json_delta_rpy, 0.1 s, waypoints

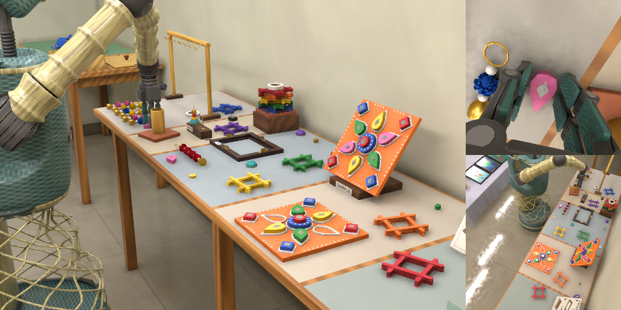R 467 330 825, 0 0 -100, 46 -89 0, 40. Base. Camera 504 -1968 1487, 11 93 -34, 99 -13 -3

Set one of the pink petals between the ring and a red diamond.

{"arm": {"position": {"x": 0.5, "y": 0.2, "z": 0.4}, "grip": 0.22}}
